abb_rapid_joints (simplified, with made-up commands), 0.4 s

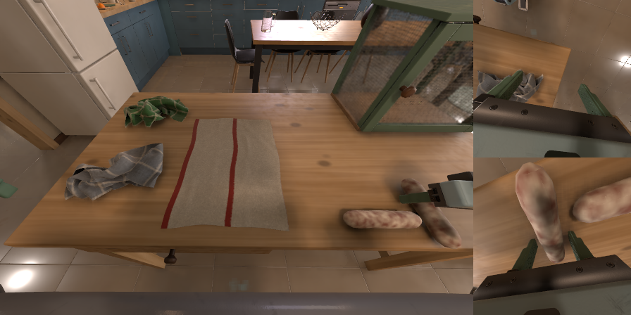R joints 7 68 37 131 70 -91 31, 398 -461 820, 35 -2 -94, 8 100 1, 62. L joints 55 115 -15 120 114 -85 22, 359 470 941, 0 0 -100, 0 100 0, 110. Torso joints 295. Base. Head 0 50. Camera 225 0 1191, 64 0 -77, 0 -100 0
T_ROB_R: MoveAbsJ [6.8,67.6,37.2,131.4,69.5,-91.1,30.6], v10, fine, tool0;
T_ROB_R: g_MoveTo 61.5;
T_ROB_L: MoveAbsJ [54.8,114.7,-14.6,120.2,113.7,-85.0,21.6], v10, fine, tool0;
T_ROB_L: g_MoveTo 110.0;
Set_torso [294.8];
Set_base [0.0,0.0,0.0];
Set_head [0.1,49.9];

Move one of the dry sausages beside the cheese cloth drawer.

T_ROB_R: MoveAbsJ [6.8,67.5,37.2,131.5,69.3,-91.2,31.1], v10, fine, tool0;
T_ROB_R: g_MoveTo 54.5;
Set_base [-0.1,-0.1,0.0];
